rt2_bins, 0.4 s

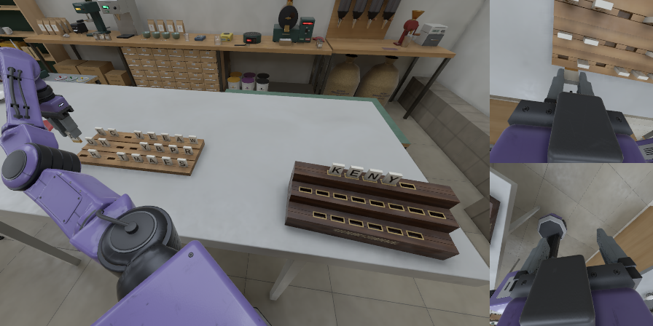R 432 -519 1386, 0 0 -100, -17 -99 0, 94. L 44 843 1178, 0 2 -100, 61 -79 -2, 29. Base. Head 45 46. Camera 108 57 1556, 49 49 -72, 71 -71 0

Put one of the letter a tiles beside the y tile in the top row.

0 128 128 128 128 128 128 0 156 87 126 127 128 128 218 128 128 128 128 128
